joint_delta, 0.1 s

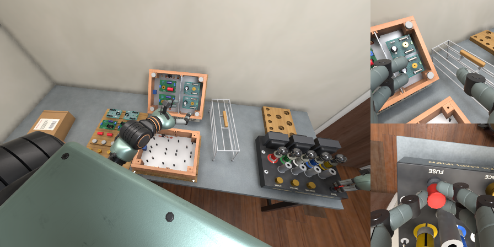R joints 32 32 49 30 -86 -137, 535 -518 912, 2 5 -100, -45 89 4, 10, tips 0 -12 145, 12 13 145, -12 17 145. L joints -26 16 140 14 -44 85, 471 219 1121, 90 -20 -38, -25 -96 -10, 59, tips 0 39 146, 12 -37 147, -12 -37 147. Torso joints 859. Base. Camera 117 30 1609, 50 24 -83, 43 -90 0

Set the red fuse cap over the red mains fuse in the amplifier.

R505495483495513495490t500534478i500471484m500466480 L500500500500500500501t500500501i500500500m500500500 B500500500
